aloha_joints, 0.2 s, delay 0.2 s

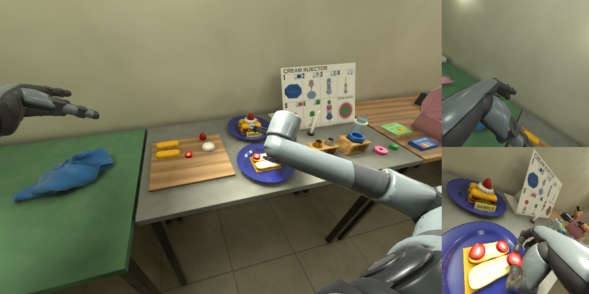R joints 6 74 -12 126 36 -98 95, 499 -424 57, 2 0 -100, 51 -86 1, 12, tips 17 25 107, 26 65 109, 6 44 73, -13 41 65. L joints 48 69 -12 121 -123 70 -75, 573 112 332, 49 -70 -52, -84 -55 -5, 96, tips 17 13 122, 29 -106 123, 6 -107 125, -18 -107 121. Torso joints 587. Base. Head -23 39. Camera 129 -34 503, 71 -31 -63, -40 -92 0
[0.835, 1.208, -0.214, 2.106, -2.152, 1.221, -1.303, 1.00, 0.017, 0.013, 0.122, 0.029, -0.106, 0.123, 0.006, -0.107, 0.125, -0.018, -0.107, 0.121, 0.097, 1.286, -0.211, 2.198, 0.620, -1.707, 1.655, 0.13, 0.017, 0.025, 0.107, 0.026, 0.065, 0.109, 0.006, 0.044, 0.073, -0.013, 0.041, 0.065, 0.587, 0.000, 0.000, 0.000, -0.406, 0.683]

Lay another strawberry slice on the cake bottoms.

[0.836, 1.207, -0.215, 2.106, -2.153, 1.222, -1.303, 1.00, 0.017, 0.013, 0.122, 0.029, -0.106, 0.124, 0.006, -0.107, 0.125, -0.018, -0.107, 0.121, 0.087, 1.277, -0.237, 2.191, 0.589, -1.694, 1.667, 0.12, 0.017, 0.026, 0.107, 0.026, 0.062, 0.108, 0.006, 0.044, 0.073, -0.013, 0.041, 0.065, 0.587, 0.000, 0.000, 0.000, -0.407, 0.683]
